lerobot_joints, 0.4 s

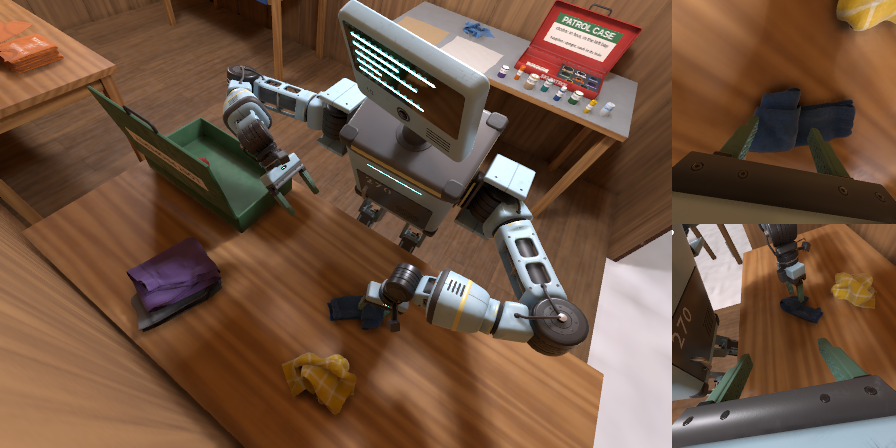R joints 116 82 -79 139 129 -56 -40, 325 -179 249, -1 77 -64, 100 -1 -3, 91. L joints 121 43 -110 128 -100 66 108, 386 139 56, 4 -13 -99, 36 -92 14, 68. Torso joints 406. Base. Camera 785 159 941, -53 -26 -81, -57 81 11
{"right_j1.pos": 115.7, "right_j2.pos": 82.5, "right_j3.pos": -79.1, "right_j4.pos": 138.9, "right_j5.pos": 128.7, "right_j6.pos": -56.0, "right_j7.pos": -39.8, "right_grip.pos": 83, "left_j1.pos": 121.3, "left_j2.pos": 43.0, "left_j3.pos": -110.5, "left_j4.pos": 128.3, "left_j5.pos": -100.5, "left_j6.pos": 66.5, "left_j7.pos": 107.7, "left_grip.pos": 62, "t1.pos": 406.3, "forward.pos": 0.0, "left.pos": 0.0, "turn_left.pos": 0.0}

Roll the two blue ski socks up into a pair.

{"right_j1.pos": 115.7, "right_j2.pos": 82.5, "right_j3.pos": -79.1, "right_j4.pos": 138.9, "right_j5.pos": 128.6, "right_j6.pos": -56.0, "right_j7.pos": -39.7, "right_grip.pos": 83, "left_j1.pos": 119.5, "left_j2.pos": 49.7, "left_j3.pos": -111.2, "left_j4.pos": 131.2, "left_j5.pos": -103.3, "left_j6.pos": 61.9, "left_j7.pos": 100.5, "left_grip.pos": 62, "t1.pos": 406.3, "forward.pos": -0.1, "left.pos": -0.2, "turn_left.pos": 0.0}
